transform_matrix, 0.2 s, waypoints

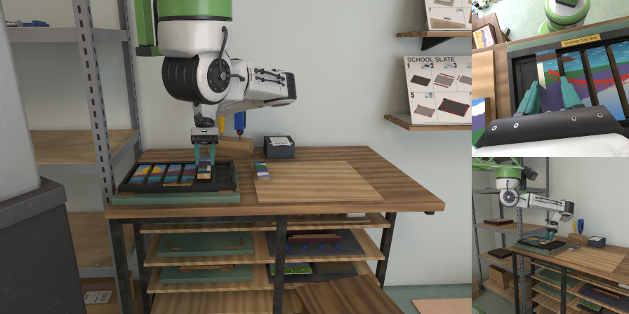R 642 240 933, -46 -32 -83, -57 82 0, 41. Base. Camera -200 -433 1335, 79 51 -34, 54 -84 0
matrix: -0.678 -0.573 -0.460 0.642 -0.474 0.820 -0.321 0.240 0.561 0.000 -0.828 0.933; gripper: 0.041
base: 0.000 0.000 0.000

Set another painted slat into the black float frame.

matrix: -0.681 -0.570 -0.460 0.642 -0.472 0.822 -0.319 0.241 0.560 0.000 -0.828 0.925; gripper: 0.031
